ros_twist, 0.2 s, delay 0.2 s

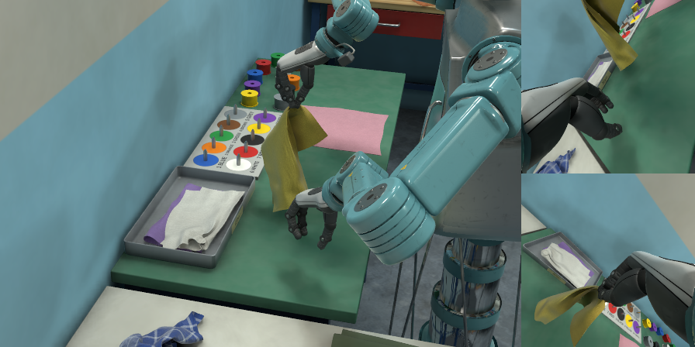R 411 -79 266, 7 -4 -100, 100 -6 7, 0, tips 14 37 124, 21 43 123, 4 48 125. L 332 135 81, 4 -3 -100, -83 56 -5, 35, tips 15 -22 124, 21 -72 126, 4 -72 125. Base. Camera 229 1361 917, 15 -86 -49, -98 -18 2

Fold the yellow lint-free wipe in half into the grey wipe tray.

right_twist: {linear: {x: -0.006, y: -0.004, z: 0.032}, angular: {x: 0.00, y: 0.00, z: 0.00}}
right_gripper: {position: 0.000}
right_thumb: {thumb_x: 0.000, thumb_y: 0.000, thumb_z: 0.000}
right_index: {index_x: 0.000, index_y: 0.000, index_z: 0.000}
right_middle: {middle_x: 0.000, middle_y: 0.000, middle_z: 0.000}
left_twist: {linear: {x: -0.040, y: 0.000, z: -0.028}, angular: {x: 0.00, y: 0.06, z: -0.18}}
left_gripper: {position: 0.045}
left_thumb: {thumb_x: 0.000, thumb_y: 0.009, thumb_z: 0.000}
left_index: {index_x: 0.000, index_y: -0.004, index_z: 0.000}
left_middle: {middle_x: 0.000, middle_y: -0.007, middle_z: 0.000}
cmd_vel: {linear: {x: 0.000, y: 0.000}, angular: {z: 0.00}}
